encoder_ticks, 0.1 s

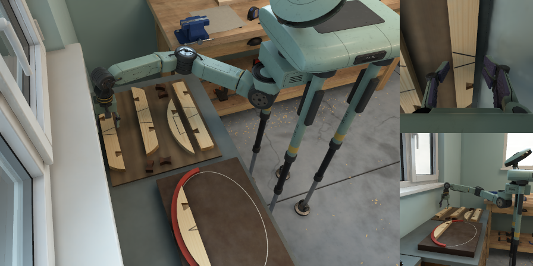R joints 45 98 -83 67 -88 92 -70, 877 -120 75, 14 1 -99, 99 4 14, 72. Torso joints 563. Base. Camera 777 874 1097, -20 -62 -76, -96 29 1
2561,3162,1107,2810,1044,3095,1251,72,563,0,0,2048

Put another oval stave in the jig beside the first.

2561,3155,1103,2814,1040,3089,1253,72,563,0,0,2048
